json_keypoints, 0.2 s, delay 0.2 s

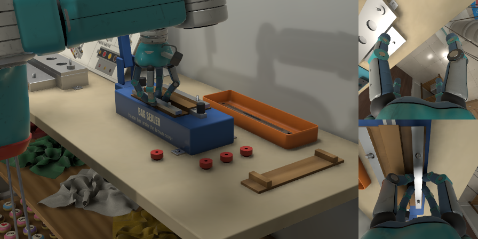R 460 -88 79, -1 1 -100, -64 77 1, 26, tips 0 -20 122, 19 0 123, 0 20 123, -19 0 123. L 339 336 190, 0 0 -100, 0 -100 0, 126, tips 0 73 123, 73 0 123, 0 -73 123, -73 0 123. Camera -275 -1090 495, 58 73 -35, 78 -63 -2
{"right": {"points": [461.2, -88.6, 198.7, 475.0, -105.6, 78.5, 445.7, -70.2, 79.0], "thumb": [0.0, -19.7, 122.2], "index": [19.4, 0.0, 122.8], "middle": [0.0, 19.7, 122.9], "ring": [-19.4, 0.0, 122.8]}, "left": {"points": [339.6, 336.2, 310.0, 339.3, 263.3, 189.9, 339.3, 409.4, 190.0], "thumb": [0.0, 72.7, 123.1], "index": [72.8, 0.0, 123.1], "middle": [0.0, -72.8, 123.1], "ring": [-72.8, 0.0, 123.1]}}

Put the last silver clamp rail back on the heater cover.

{"right": {"points": [465.4, -106.1, 233.8, 484.4, -120.9, 113.6, 444.4, -90.4, 114.1], "thumb": [0.0, -23.7, 122.1], "index": [24.5, 0.0, 122.6], "middle": [0.0, 23.6, 122.6], "ring": [-24.5, 0.0, 122.6]}, "left": {"points": [339.3, 336.3, 310.1, 339.1, 263.3, 190.0, 339.2, 409.4, 190.1]}}
